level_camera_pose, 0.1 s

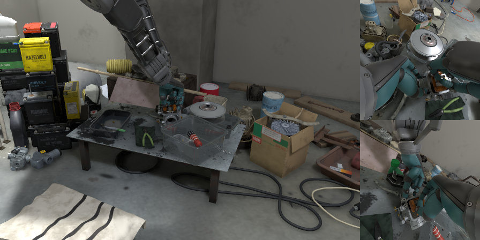R -25 544 1151, 1 100 0, 65 0 76, 0, tips 19 40 105, 19 54 107, 6 45 63, -10 43 56. L -29 579 1190, -25 66 -71, -88 -46 -11, 17, tips 15 -23 124, 15 -67 125, 7 -45 63, -10 -43 56. Base. Camera 639, 1 46 89, 100 -2 0
R494636538501600500565500576000t500500500i500500500m500500500r500500500 L493645548475566429412454489017t500500500i500500500m500500500r500500500 B500500500

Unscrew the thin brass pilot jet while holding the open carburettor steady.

R493638538501600500522500597000t501517489i504483489 L492645548475566429412454489003t501490498i501507498
